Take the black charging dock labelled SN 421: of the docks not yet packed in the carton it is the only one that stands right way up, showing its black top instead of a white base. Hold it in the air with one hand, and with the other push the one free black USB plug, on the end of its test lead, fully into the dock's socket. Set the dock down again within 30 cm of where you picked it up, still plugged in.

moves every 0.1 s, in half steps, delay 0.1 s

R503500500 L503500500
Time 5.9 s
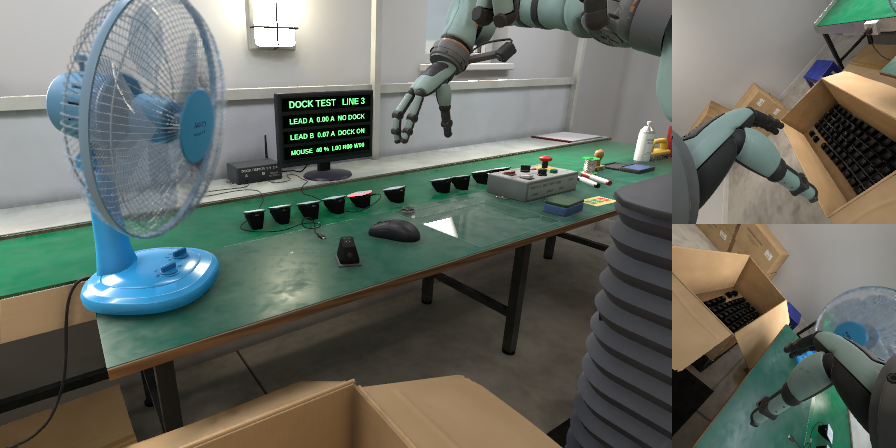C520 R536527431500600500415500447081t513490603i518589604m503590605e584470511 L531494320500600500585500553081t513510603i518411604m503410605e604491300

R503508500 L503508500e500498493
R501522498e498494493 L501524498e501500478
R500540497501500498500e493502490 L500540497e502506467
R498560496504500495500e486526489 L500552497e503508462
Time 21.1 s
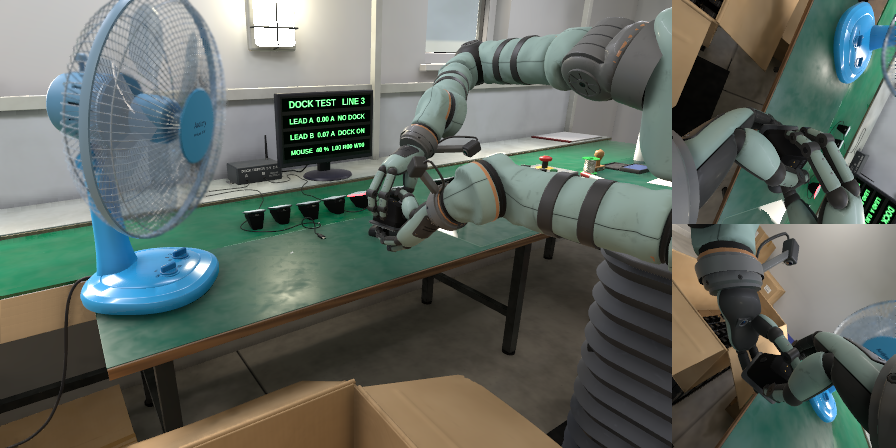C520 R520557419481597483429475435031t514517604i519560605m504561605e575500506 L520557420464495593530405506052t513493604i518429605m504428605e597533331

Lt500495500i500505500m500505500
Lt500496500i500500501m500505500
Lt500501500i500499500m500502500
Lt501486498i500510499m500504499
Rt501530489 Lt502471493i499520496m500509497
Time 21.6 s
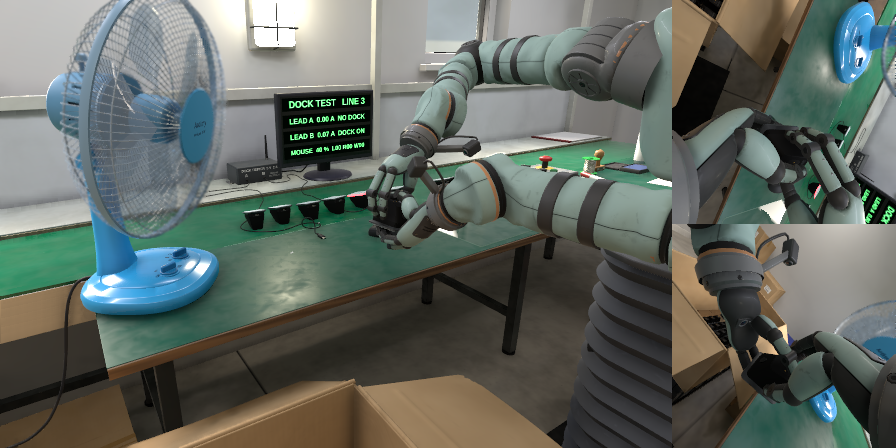C520 R520556419481597483429475435031t514517604i519560605m504561605e575500507 L520557420464495593530405506043t513488604i518432606m504433606e597533331

Lt504461486i499527493m500514496
hold
Lt504461485i500528492m500516496
hold
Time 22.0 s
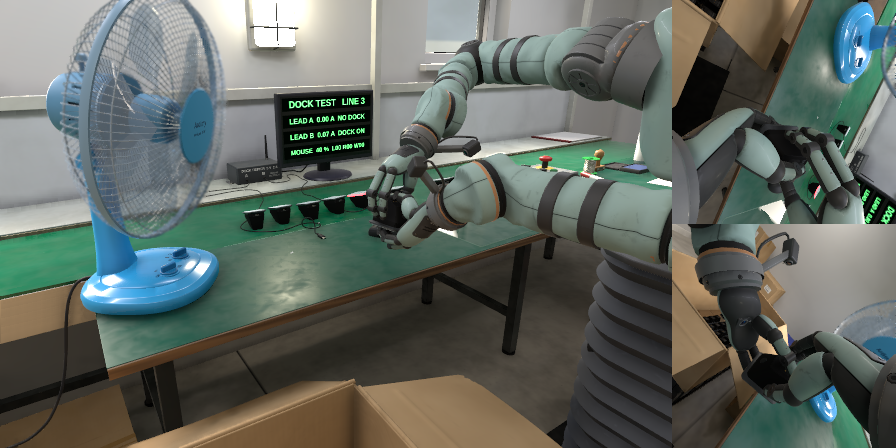C520 R520557419481597483429475435031t513517604i519560605m504561605e575500506 L520557420463495593530405506038t513485604i517434605m503434605e597533331

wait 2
Rt501523494i499484496m500492498
Rt500508499i499495499m500497499
Rt500499500i500501500m500501500
Rt500499500m500501500
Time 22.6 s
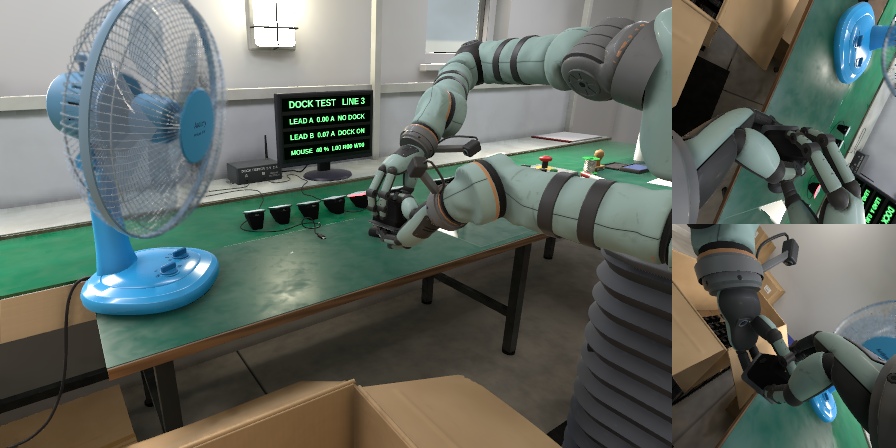C520 R520556419481597483429475435033t513516605i518561605m504561605e575500507 L520557420464495593530405506038t513486605i518435605m503435606e597533331

Rt500499500i500502500m500502500
Rt500499500i500502500m500502500
Rt500494500i500506500m500506500
Rt500492499i500508500m500508500
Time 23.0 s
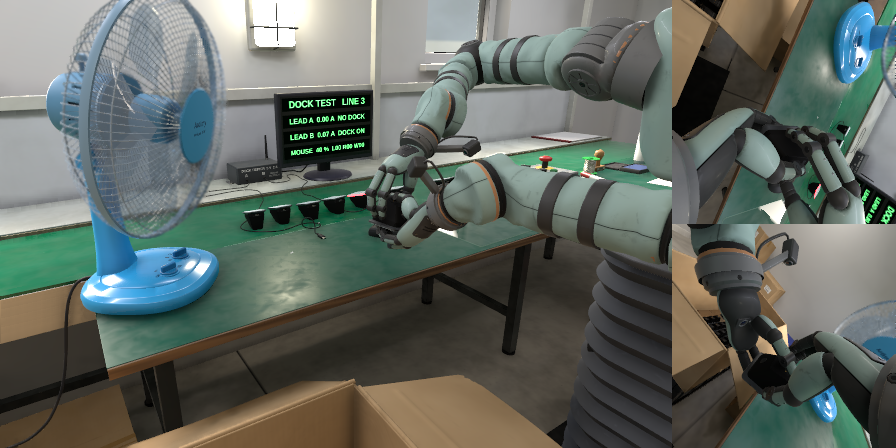C520 R520556419481597483429475435037t513514605i518564606m504564605e575500507 L520557420464495593530405506038t513486605i518435605m503435605e597533331

Rt500495500i500505500m500505500
Ri499502500
hold
R498500506t500501500
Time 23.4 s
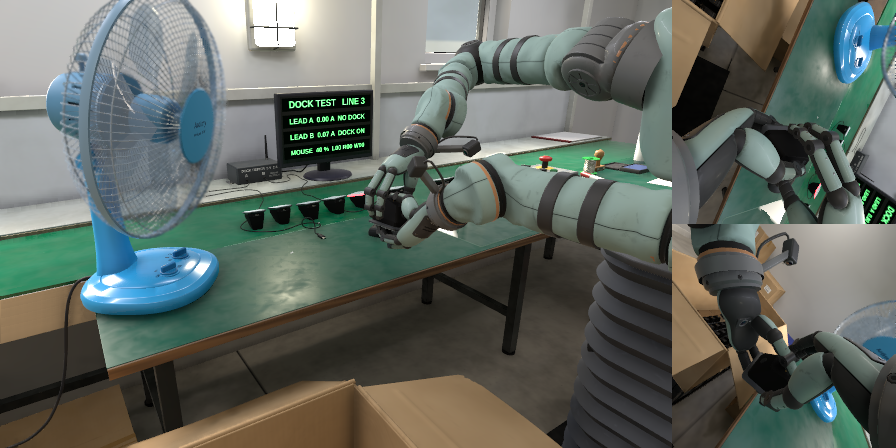C520 R520557419481597483429475435049t513508605i518569606m504570605e575500506 L520557420464495593530405506038t513486605i518435605m503435605e597533331

R490498513
R482496524
R474492535
R471490538
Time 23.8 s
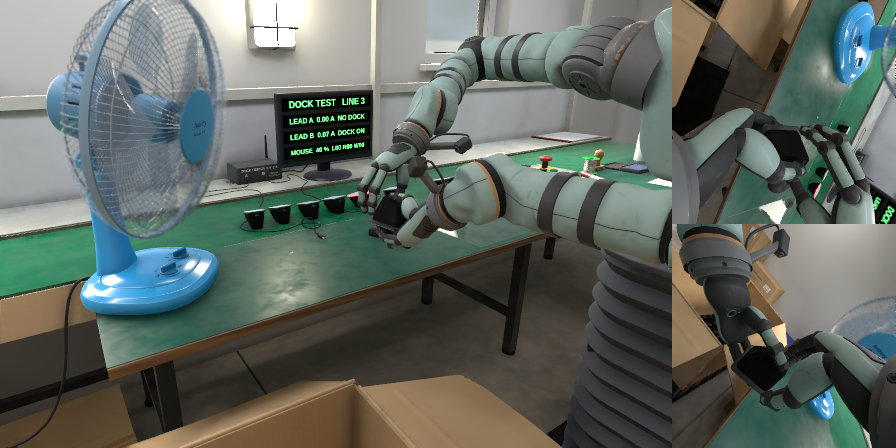C520 R517556423481597483429475435048t513509604i518569606m504570605e576498507 L520557420464495593530405506038t513486605i518435605m503435605e597533331

R471490536
R478494526
R487496518
hold
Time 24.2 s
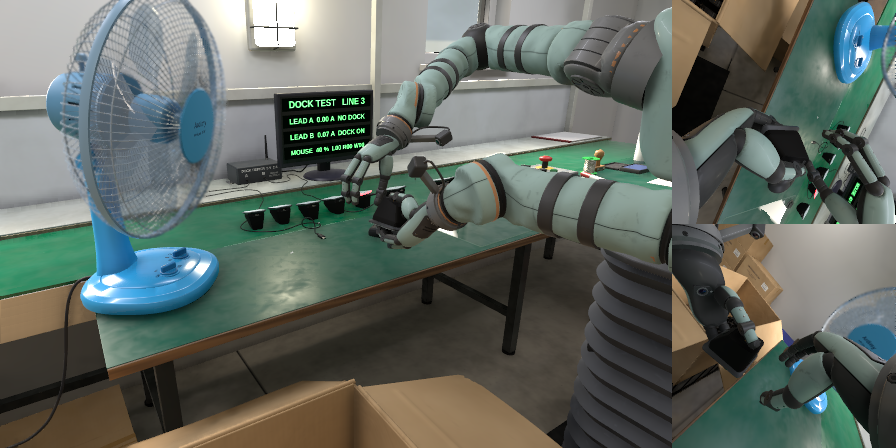C520 R511554430482597483429475434048t513509604i518569606m504570605e577492507 L520557420464495593530405506038t513486605i518435605m503435605e597533331

hold
R503500500
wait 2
Rt500498500i500503500m500496499
Rt500492501i498510501m500482491
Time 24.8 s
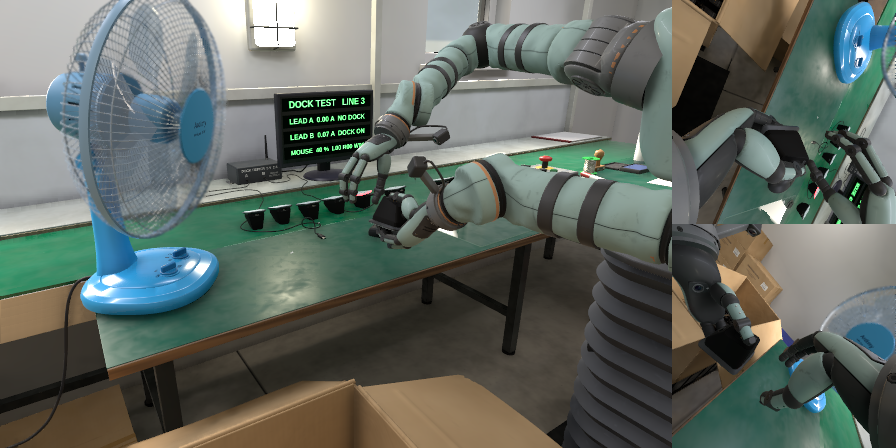C520 R511554431481597483429475435048t513509604i518569606m504570605e578491507 L520557420464495593530405506038t513486605i518435605m503435605e597533331

Rt500486500i496516499m501471476
Rt500484499i496516498m501473464
Rt500488498m502484470
hold
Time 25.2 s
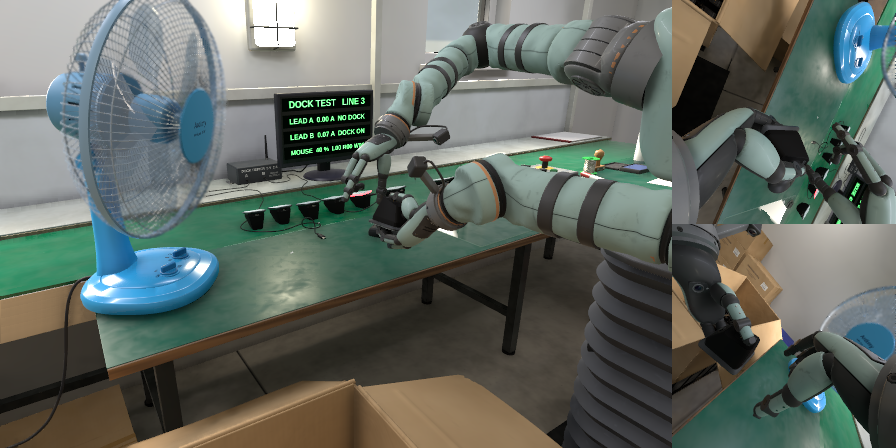C520 R511554431481597483429475435057t512494604i514587605m505539576e578491507 L520557420464495593530405506038t513486605i518435605m503435605e597533331

Rm500498494
Rm500500495
R502502501t500506501i499497501e503508502
R498506509501502498500t500510499i499492501e505512504
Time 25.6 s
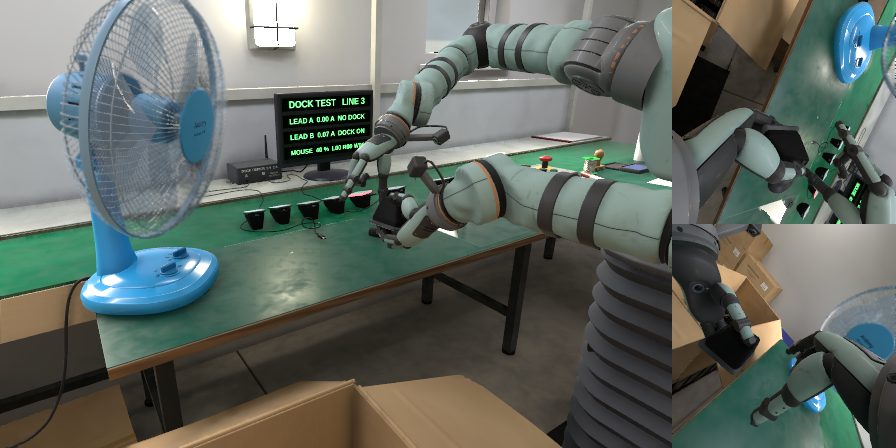C520 R511554431481597483429475435060t512490603i513589604m505537564e578491507 L520557420464495593530405506038t513486605i518435605m503435605e597533331

R494514521t500513494i499489497e508508506
R487524540502504497500t500513488i500488492e509508504
R480534560505506494500t500510488i500488487e509510504
R475542574506506492500t501511491i501490489e509516504
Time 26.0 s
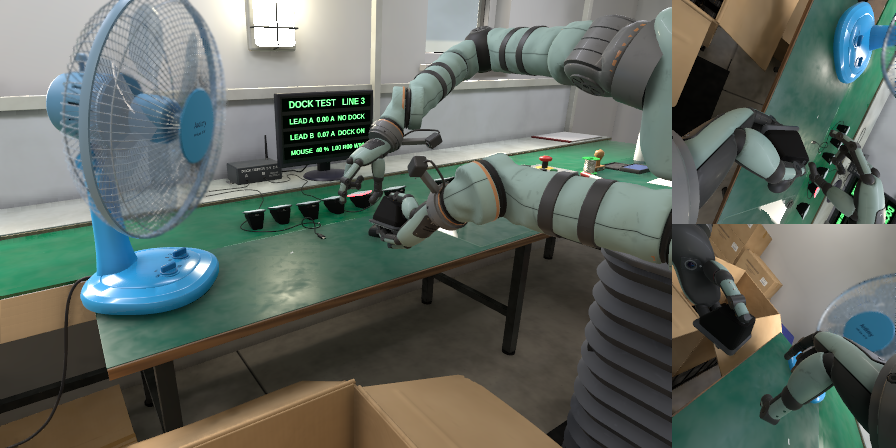C520 R508558438483597485426477436037t513506597i513574600m505537562e579493508 L520557420464495593530405506038t513486605i518435605m503435605e597533331

R471546578508508493500t501511496i501490494e503512502
R472548581509508492500t501509498i501491498e496510499
R471546583509508492500t500505500i500495500e496522499
R471546583506508492500t500502500i500495500e502538501
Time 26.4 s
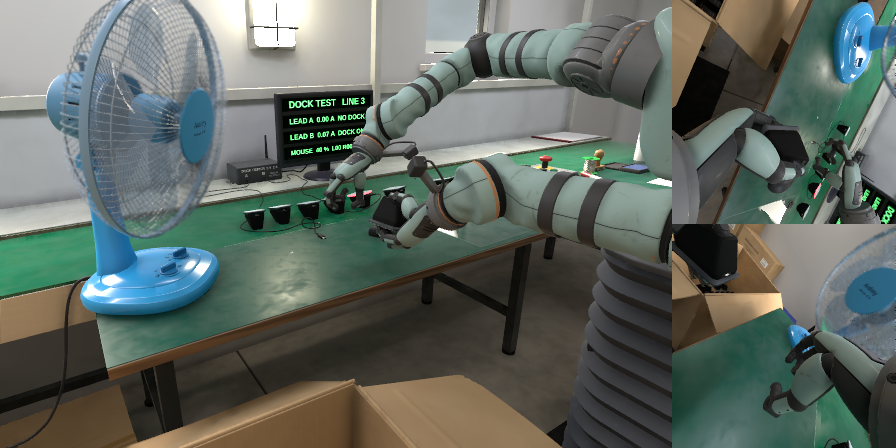C520 R501568456490599490422486439019t514517590i514562592m505537562e580496509 L520557420464495593530405506038t513486605i518435605m503435605e597533331

R472546581506508492500t500499500i500495500
R470546580509508492500t501500500
R470546580509508492500t500502500i500498500
R474542575508506493500t500504500 L503500500
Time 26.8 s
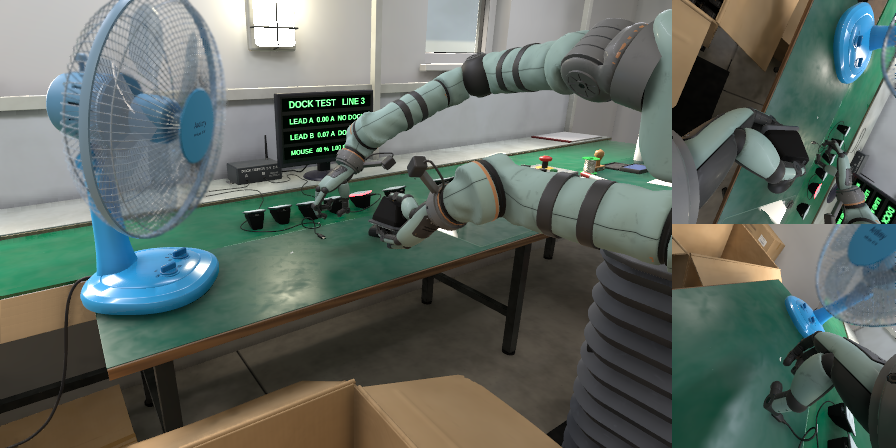C520 R495579475496600496418494444016t514518591i514557592m505537562e579506508 L520557420463495593530405506038t513486605i518435605m503435605e597534330

R477536568506506495500t500503499i501496499
R484526548505506496500t500501500i500499500
R491516528504504498500t500502499i500497499
R498508513t500501500i499502500
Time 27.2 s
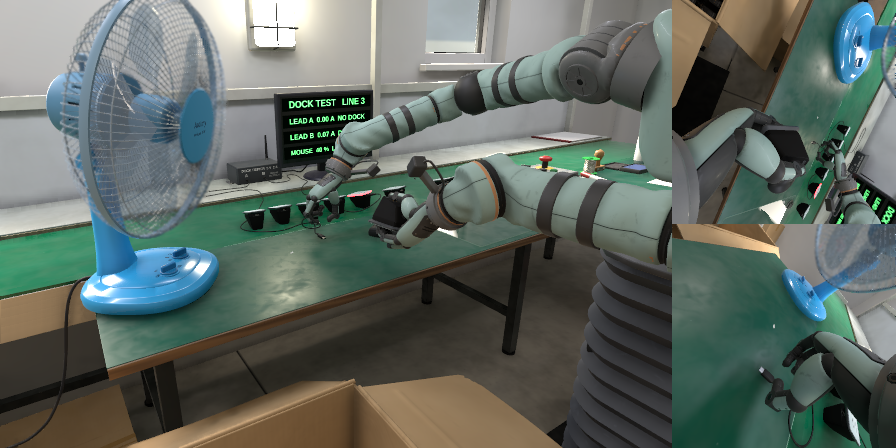C520 R490586487501600499415500447012t514521590i515555591m505537562e576516506 L520557420463495593530405506038t513486605i518435605m503435605e597534330

R500502503503500500500i500502500
hold
hold
hold
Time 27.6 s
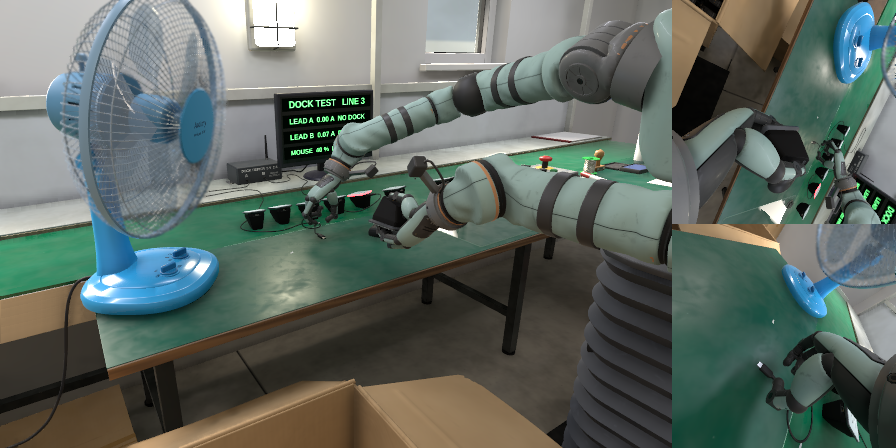C520 R490586488501600500415501447012t514523590i514557591m505537562e575516505 L520557420464495593530405506038t513486605i518435605m503435605e597534330

R501508498
R498516496
R496526495
R496534495
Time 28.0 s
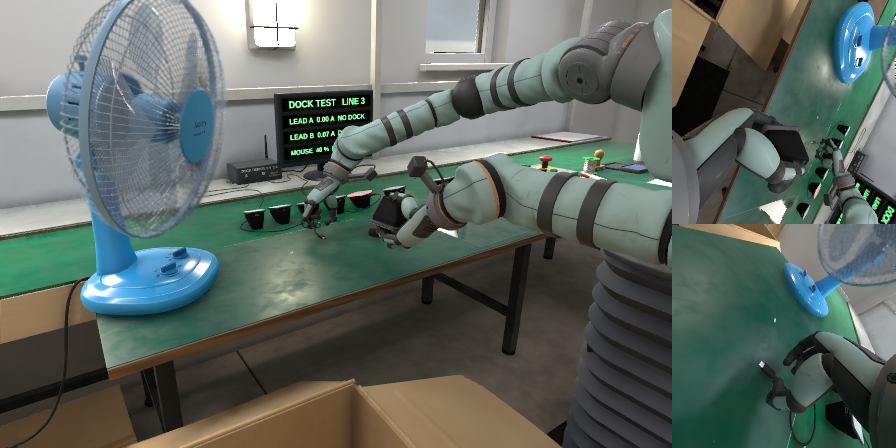C520 R489589488501600500415501447012t514523590i514557591m505537562e575518505 L520557420464495593530405506038t513486605i518435605m503435605e597534330

R500528497
R501518498
hold
hold
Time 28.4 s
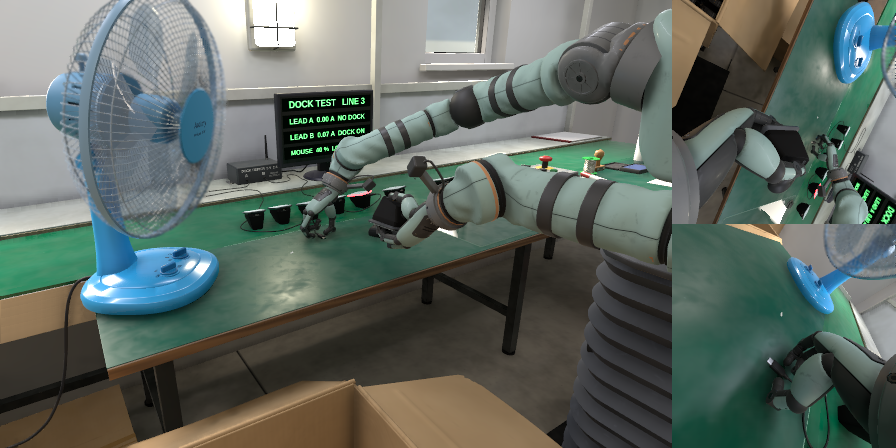C520 R488594487501600500415501447012t514523590i515557591m505537562e574523503 L520557420464495593530405506038t513486605i518435605m503435605e597534330

R503502500t501502500i500498501 Lt505460484i498527492m501515495
Rt501505500i500496501
hold
Ri500495500
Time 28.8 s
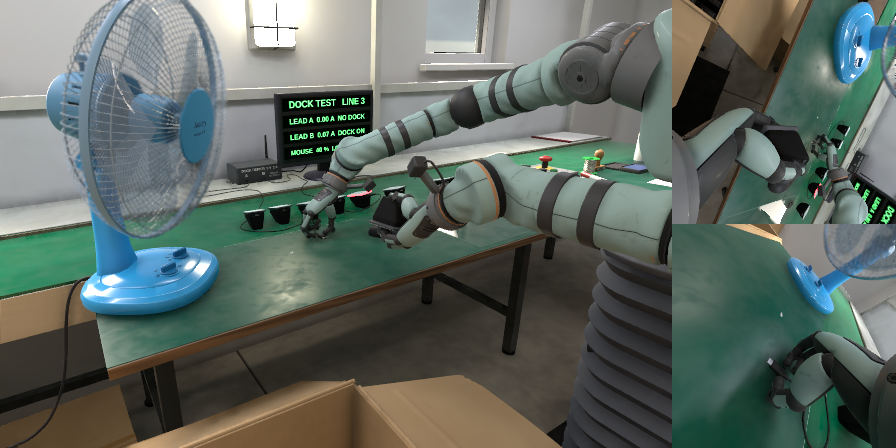C520 R488594487501600500415501447008t515525590i515555591m505537562e574523502 L520557420464495593530405506038t514486605i516435605m504435605e597534330

Ri501495500
hold
Rt500501500i501496501
Rt500498500i499500500
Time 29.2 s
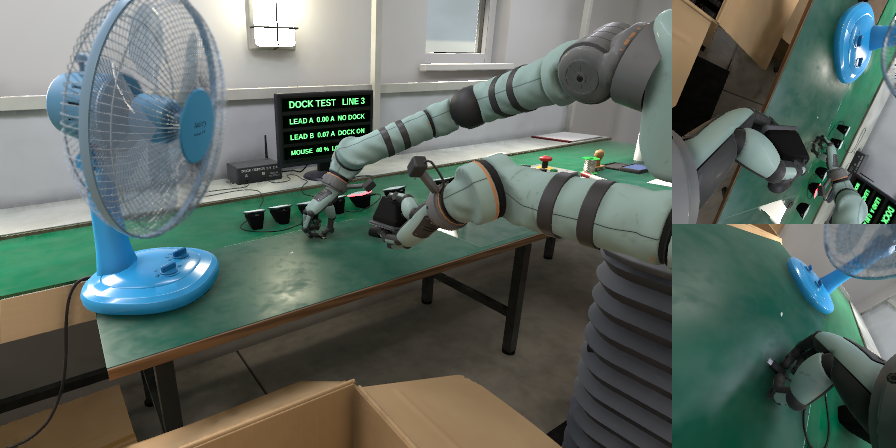C520 R488594487501600500415501447003t515527590i516550591m505537562e574523502 L520557420464495593530405506038t515486605i516435605m504435605e597534330

Rt500503498i500496498m500500499
Rt501509495i501492495m500500497 Lt502461484
Rt501512494i502489494
Rm500500497
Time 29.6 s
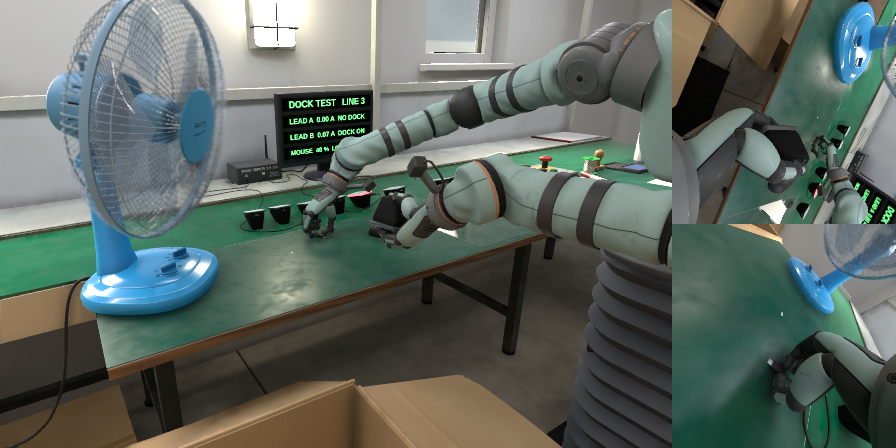C520 R488594487501600500415501447002t515528589i515549590m505537560e574523503 L520557420464495593530405506038t514486605i516435605m504435605e597534330

Rt501513494i502488494m500500497
hold
Rm500500497
R503502500i500488493
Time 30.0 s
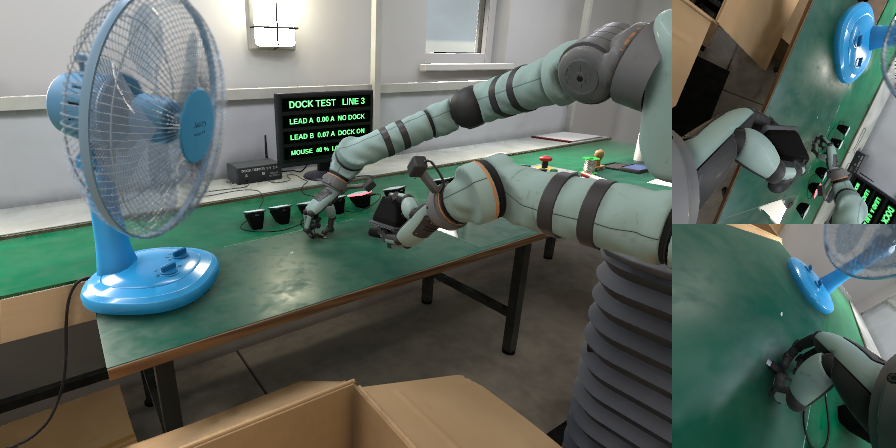C520 R488594488501600500415501447002t515528590i518548591m505537557e574523503 L520557420464495593530405506038t514485605i516435605m504435605e597534330

R503500500
R503490500t502513493m500500498 Lt501461484i501527492
R502476497
R505460486498498503500
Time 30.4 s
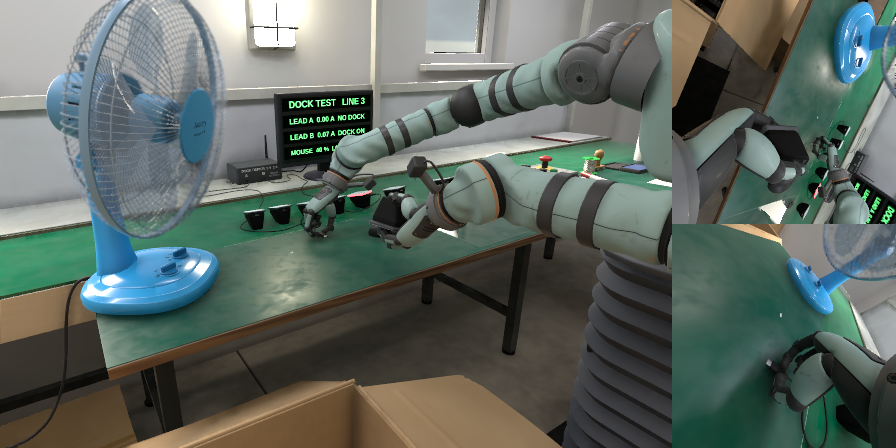C520 R489593487501600500415501447001t515528590i517548591m505537555e574522503 L520557420464495593530405506038t513485604i516435605m504435605e597534330

R510450470495496506500m500501498e511458516
R516448445493494510500
R523450422490492513500
R526452412488490516500
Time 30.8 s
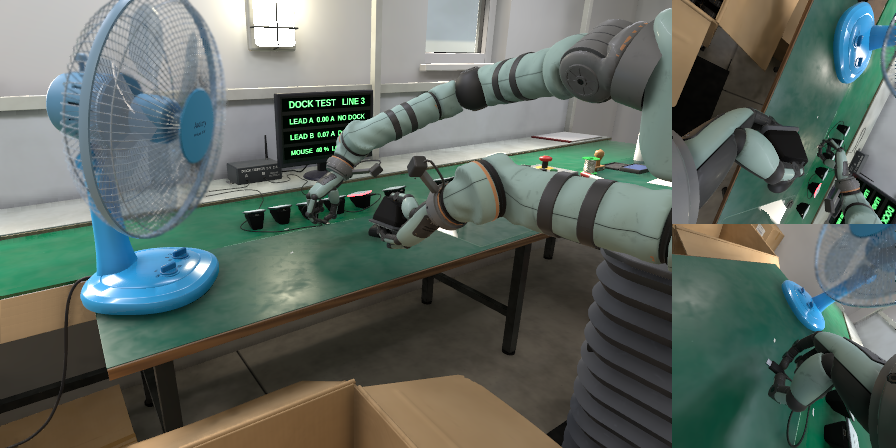C520 R491582478495600496417494444002t515528590i517548591m505538553e576513506 L520557420464495593530405506038t511485604i517435605m504435605e597533331

R527452410488490516500
R527452410486490515500
R525452409486490515500
R525452409488490516500
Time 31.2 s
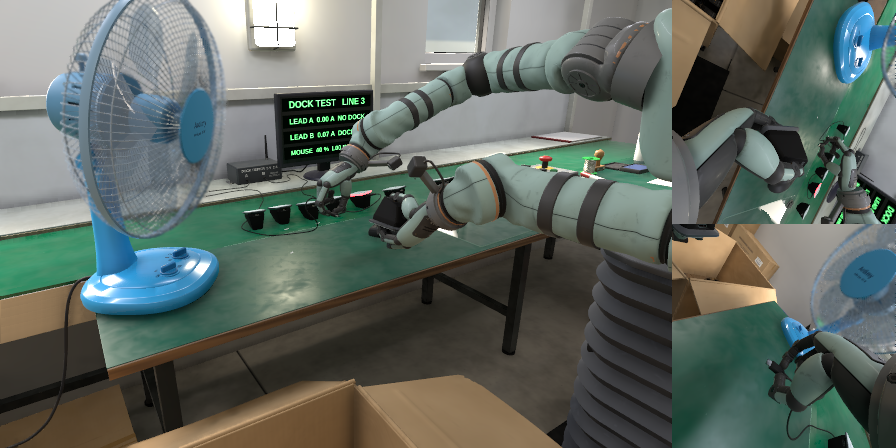C520 R496571458484598487423479439002t515528590i517548591m505538552e580506508 L520557420464495593530405506038t511485604i517435605m504435605e597534331

R528456409488490516500e496480499 Lt506461484
R537466413489492512500e514534505
R539476424491494508500e522568504
R532488447
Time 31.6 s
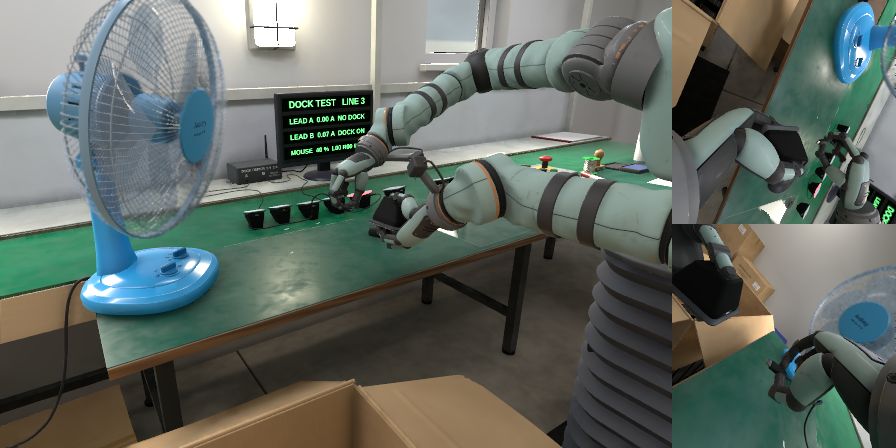C520 R502562439475594478430467437002t515528590i517548591m505538552e580504509 L520557420464495593530405506038t512485604i517435605m504435605e597533331

R524496468
R515500484
hold
hold
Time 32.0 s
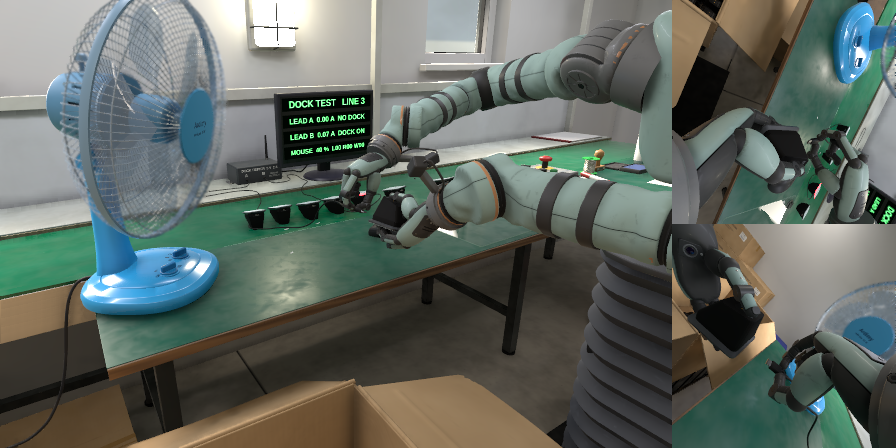C520 R506561432474594477431465437002t515528590i517548591m505538552e583514509 L520557420464495593530405506038t512485604i517435605m504435605e597534330

hold
hold
hold
hold
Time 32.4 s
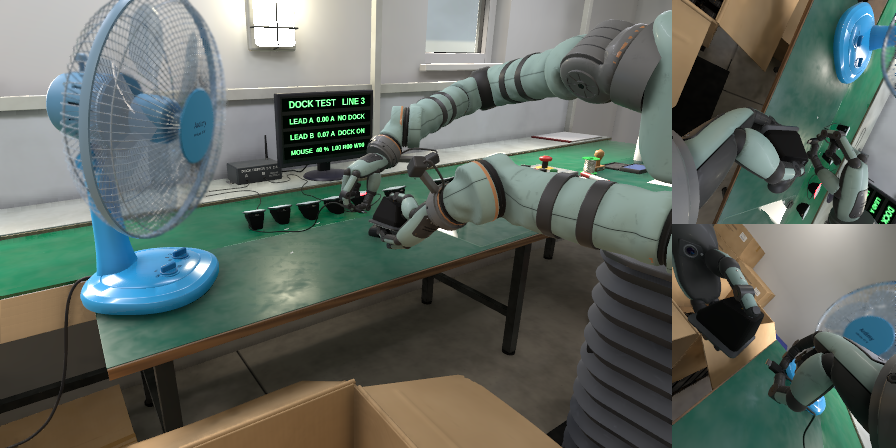C520 R506561432475594477431465437002t515528590i517548591m505538552e583513509 L520557420464495593530405506038t512485604i517435605m504435605e597534330

Rt504513494i501487492
hold
hold
Rt502514493i503488493
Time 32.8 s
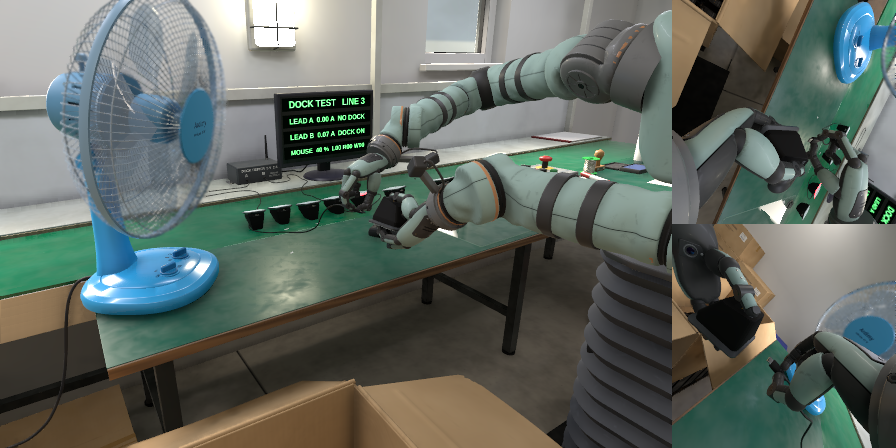C520 R506561432475594477431465437002t517528591i515548591m505538552e583513509 L520557420464495593530405506038t512485604i517435605m504435605e597534330

hold
hold
hold
hold
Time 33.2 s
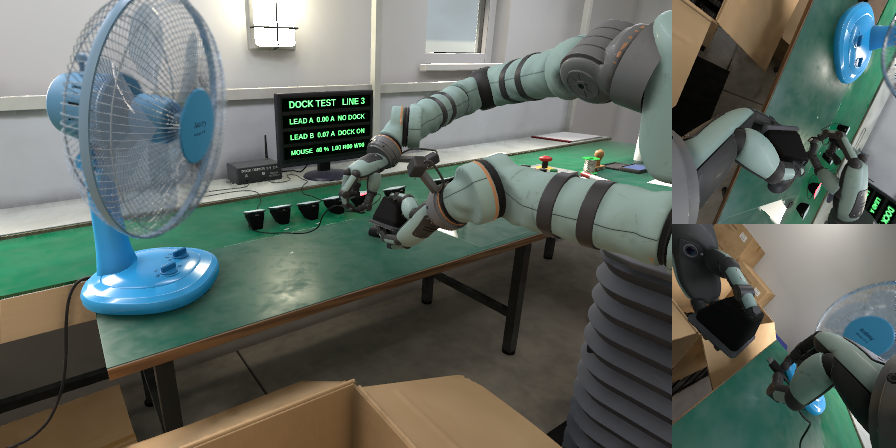C520 R506561432475594477431465437002t517528591i515548592m505538552e583513509 L520557420464495593530405506038t512485604i517435605m504435605e597534330

hold
Lt506461484
hold
R504500498
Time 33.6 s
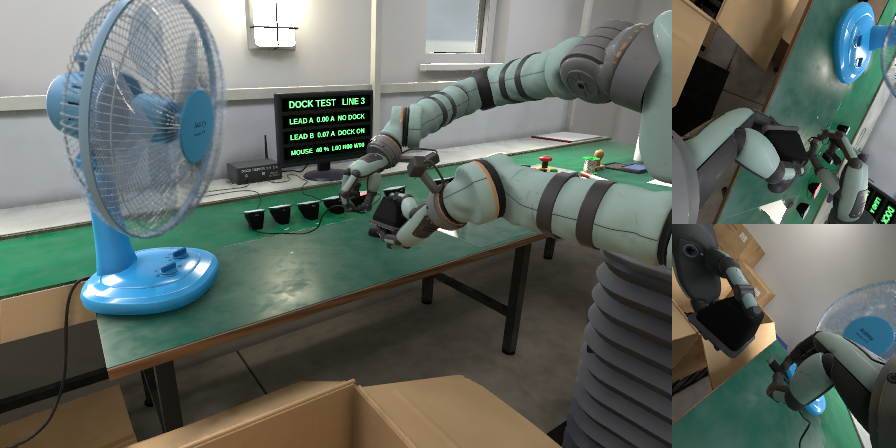C520 R506561432475594477431465437002t517528591i515548592m505538552e583513509 L520557420464495593530405506038t513485604i517435605m504435605e597534330

R509500494500500497500t500513492i503488492
R514500488500500493500
R519500484498500489500
R520500483498500489500
